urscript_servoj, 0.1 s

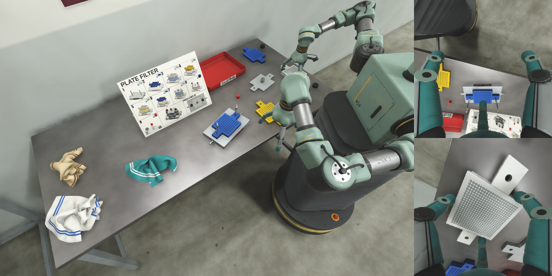R joints 80 115 -99 128 -123 87 136, 183 -528 23, 0 0 -100, 84 54 0, 117, tips 0 -62 147, 61 32 147, -60 32 147. L joints 94 21 -73 104 -133 137 111, 443 55 211, 0 0 -100, 22 98 0, 142, tips 0 82 147, 71 -41 147, -71 -41 147. Torso joints 353. Base. Camera 705 561 913, 3 -57 -82, -100 2 -5
servoj([1.3988, 2.0013, -1.7248, 2.2300, -2.1524, 1.5221, 2.3745]) # right
rq_move(45) # right
set_thumb([0.000, -0.062, 0.147]) # right
set_index([0.061, 0.032, 0.147]) # right
set_middle([-0.060, 0.032, 0.147]) # right
servoj([1.6446, 0.3588, -1.2686, 1.8194, -2.3177, 2.3878, 1.9433]) # left
rq_move(0) # left
set_thumb([0.000, 0.082, 0.147]) # left
set_index([0.071, -0.041, 0.147]) # left
set_middle([-0.071, -0.041, 0.147]) # left
set_torso([0.353])
set_base([0.000, 0.000, 0.0000])

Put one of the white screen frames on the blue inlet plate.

rq_move(75) # right
set_thumb([0.000, -0.041, 0.146]) # right
set_index([0.027, 0.015, 0.146]) # right
set_middle([-0.027, 0.015, 0.146]) # right
set_base([0.000, 0.000, 0.0001])
